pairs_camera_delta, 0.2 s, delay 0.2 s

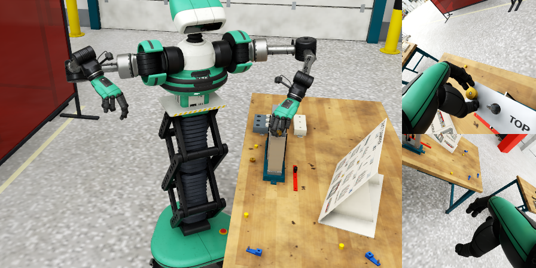R -311 -77 1501, -2 87 50, 84 28 -46, 68, tips 15 5 124, 24 88 125, 6 88 125, -9 40 66, -21 39 59. L 307 -11 1650, -2 87 49, 70 -34 63, 29, tips 16 -25 125, 24 -69 126, 6 -69 125, -10 -40 63, -21 -39 57. Base. Camera 1012, 0 -87 -49

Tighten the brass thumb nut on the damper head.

R: position x=+0 y=+0 z=+0 grip=-1 thumb thumb_x=+0 thumb_y=+0 thumb_z=+0 middle middle_x=+0 middle_y=+0 middle_z=+0 ring ring_x=+0 ring_y=+0 ring_z=+0 little little_x=+1 little_y=+0 little_z=+0 | L: position x=+1 y=+1 z=-1 grip=-3 thumb thumb_x=-1 thumb_y=-2 thumb_z=+0 index index_x=+0 index_y=+2 index_z=+0 middle middle_x=+0 middle_y=+1 middle_z=+0 ring ring_x=+0 ring_y=+0 ring_z=+2 little little_x=+0 little_y=+0 little_z=+3 | base forward=+0 left=+0 turn_left=+0.0
